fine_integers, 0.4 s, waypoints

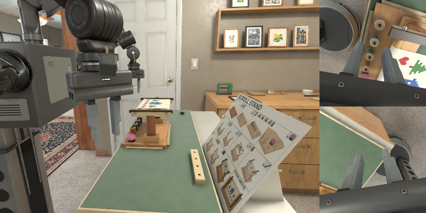R 400 -400 264, 0 0 -100, -81 -59 0, 31. L 402 284 241, 0 0 -100, 99 -10 0, 32. Base. Camera 492 -740 399, 5 97 -24, 100 -5 -1
40019,-39962,26444,28013,-14192,70,3110,40237,28436,24140,23319,21025,1,3198,0,0,0

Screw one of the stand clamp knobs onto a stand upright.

40018,-39982,26437,28013,-14196,70,3110,42339,36728,21094,23430,20908,12,3198,0,0,0
